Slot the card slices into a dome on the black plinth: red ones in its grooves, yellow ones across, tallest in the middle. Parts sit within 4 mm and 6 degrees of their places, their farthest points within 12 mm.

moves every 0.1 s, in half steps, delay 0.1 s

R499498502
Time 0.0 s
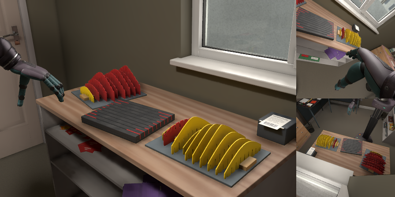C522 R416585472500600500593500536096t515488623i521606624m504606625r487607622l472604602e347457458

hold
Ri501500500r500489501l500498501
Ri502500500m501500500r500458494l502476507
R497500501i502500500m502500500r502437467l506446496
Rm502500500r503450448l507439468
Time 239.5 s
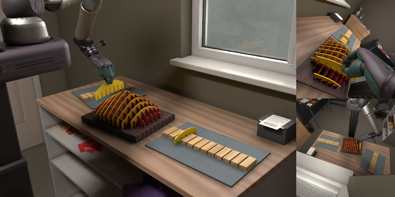C522 R452613595511599491576486437000t515541624i524553625m506554625r490542556l478542551e453505557

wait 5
R500504494501502501500
R502512493501502504500
R502524493501504507500
R502532493501506507500
R502542496
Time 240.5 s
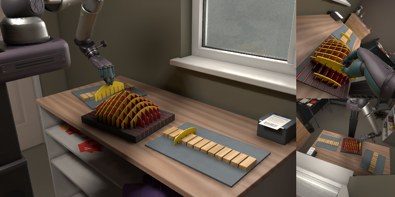C522 R452614594509599491576488436000t515541624i524553625m506554625r490542556l478542551e454506557

R500548497
R500548497
R499544496
R500538497
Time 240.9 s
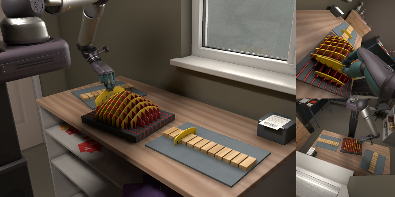C522 R452622594506599491574490434000t515541624i524553625m506554624r490542556l478542551e453512558

R500530497
R500518497
hold
hold
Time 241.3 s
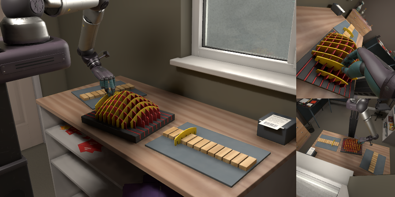C522 R452627594506599491575490434000t514540624i524553625m506554624r490542556l478542551e452517558

hold
Rt501510497i498494498m500496499r500501500
R500496497t500503499i499498499m500499499
R500494497t500499500i500501500m500501500r500499500
R500490497t500497500i500503500m500503500r500499500
R500474497t500497500i500504500m500503500
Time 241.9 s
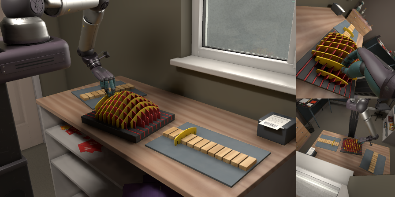C522 R452628594506599491575490434000t514539624i524554625m506555625r490543556l478542551e452517558

R499462499i500503500
R490466504503496500500i500503500r500499502l500499502
R483480511504492499500t501498500r500499504
R484498509504492499500m500501500l501498505
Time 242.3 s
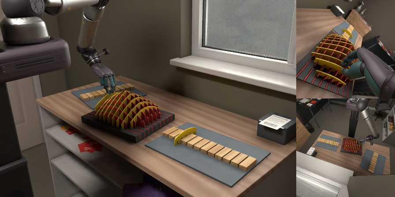C522 R452623594506599492575490434006t514536624i524558625m506558625r490541557l478542552e453513558

R491510505r500499506l500499504
R497522500l500500503
R500530497r500500504l500500502
R499534496r500500503l501499503
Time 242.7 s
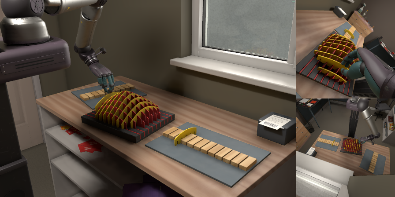C522 R450624596507600494577490437009t515535624i524559625m506559625r491540563l478540556e451513559

R499536496
R499526499
hold
hold
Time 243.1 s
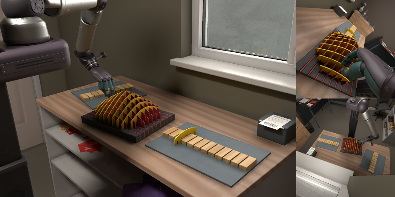C522 R450629596508600494577490437009t515535624i524558625m506559625r491540566l479539559e450518559

R499504496
hold
Ri500501501
R499498496
R499484496
R507460490
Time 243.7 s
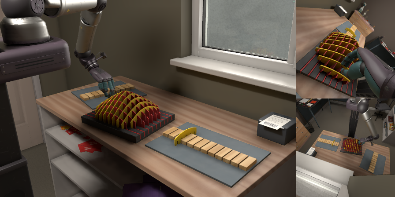C522 R450629596508600494577490437009t515535624i524559626m506559625r491540566l479539559e450518559

R519426482
R539410466
R561412448499502499500i500500499
R582434433496504496500
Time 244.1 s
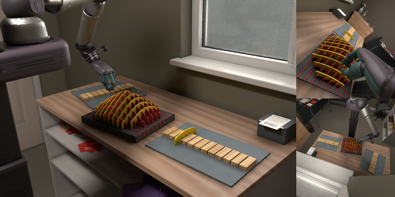C522 R453618593507600494577491437009t515535624i524559626m506559625r491540566l479539559e454509557

R597458422496504496500
R603480416496504496500
R606496414496504496500
R606506414496504496500
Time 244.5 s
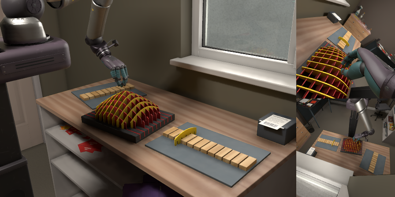C522 R469611580509599492575488435009t515535624i524559625m506559625r491540566l479539559e465498548

R606512414496504496500
R606514414496504496500
R606514414496504496500
R606514414496504496500
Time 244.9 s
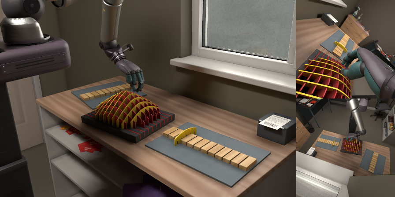C522 R487613566512599489573484434009t515535624i524559625m506559625r491540566l479539559e474496540

R606514414496504496500
R606514414496504496500
R606516414496504496500
R606518414497504494500
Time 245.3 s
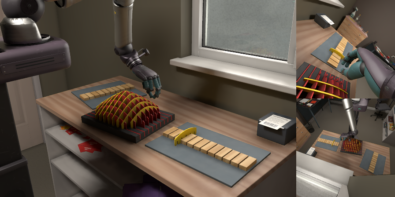C522 R506616552513598486572481433009t515535624i524559625m506559625r491540566l479539559e481495531

R604524415497502494500
R601532418497502494500
R597544419496502496500
R587560429497504497500
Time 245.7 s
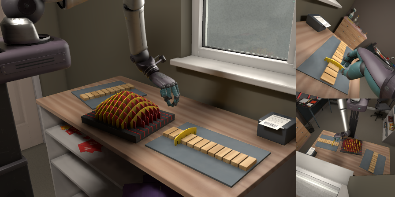C522 R523621538516597484570478432009t515535624i524559625m506559625r491540566l479539559e486498524

R572576440497504497500
R549580459
R526568475
R509546489
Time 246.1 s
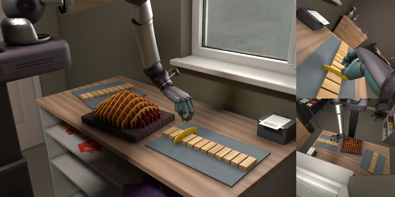C522 R535633529516597482568476431009t515535624i524559625m506559625r491540566l479539559e490509520

R502522496
hold
hold
hold
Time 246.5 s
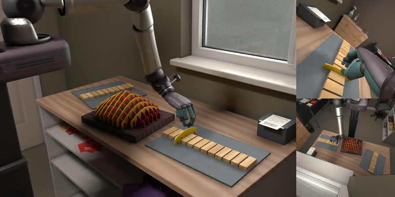C522 R536637528517597483568476431009t515535624i524559625m506559625r491540566l479539559e491514520

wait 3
R497498500
hold
hold
R497512500
R497524500
R497536500500498500500
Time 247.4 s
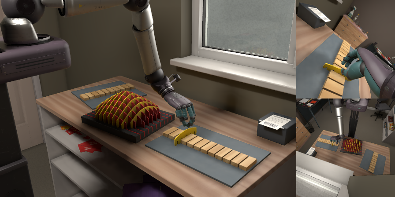C522 R536638528517597483568476431009t515535624i524559625m506559625r491540566l479539559e491515520

R500534500t500504500i500496500m500496500
R499526499
R499514499t500504500i500496500m500496500
Rt500504500i500496500m500496500
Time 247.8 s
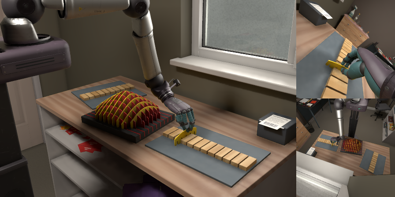C522 R536643528517597483569476432004t515537624i524557625m506556625r491540566l479539559e490520521

Rt500502500i500496500m500496500
Rt500501500i500499500m499500500
Rt501506498i499498499m500498499r499500499
Rt501511496i499496498m500496497r500500497l500500497
Rt501514494i498494497m500493496r500500497l501500497
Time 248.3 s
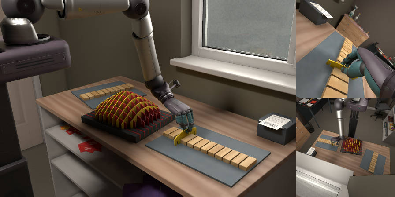C522 R535644528517597483569476432000t515539625i524554626m506555625r490540566l479539559e490521521

R500492497t501513495r500500497
R500480497i498493497m499493497r500500497l501501498
R497456500i499493498r500500497l500500498
R491428505r500500497l500500498
